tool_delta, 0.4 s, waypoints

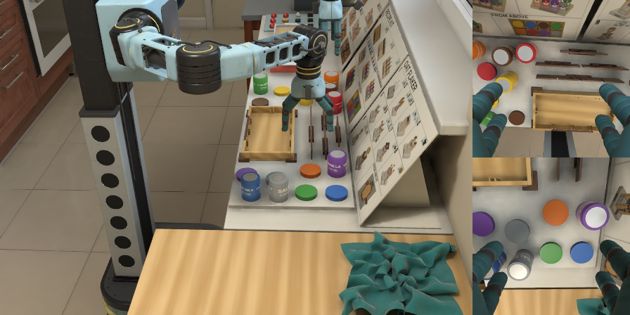R 142 728 1286, 0 100 0, 99 0 -10, 97, tips 19 -56 131, 19 57 132, -19 57 132, -19 -57 132. L 236 642 1597, 0 100 0, -5 0 -100, 96, tips 19 56 131, 19 -57 131, -19 -57 131, -19 57 131. Base. Camera 1673, -3 54 84, 100 5 0

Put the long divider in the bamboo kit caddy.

R507505508500501500468t500518500i500483500m500483500r500517500 L496510525500501478469t500483500i500517500m500517500r500483500 B501500499
